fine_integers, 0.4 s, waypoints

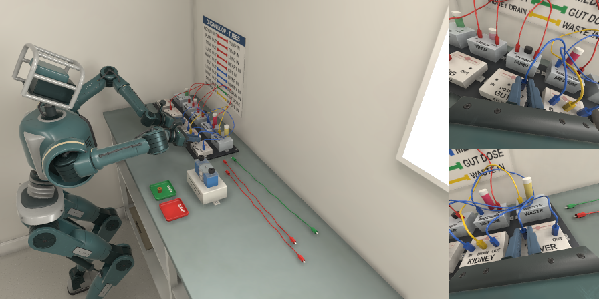R 621 -22 63, 93 1 -36, 1 -100 0, 13. L 621 179 65, 91 23 -36, 24 -97 1, 13. Base. Camera 66 -1386 973, 38 74 -55, 89 -45 2
62067,-2156,6342,-25906,-54,-17678,1257,62086,17907,6466,-24637,-3129,-16966,1257,0,0,0

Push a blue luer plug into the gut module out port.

61997,-2213,4380,-26381,-76,-16983,49,61956,18040,4568,-25158,-3156,-16252,0,-5,-15,0
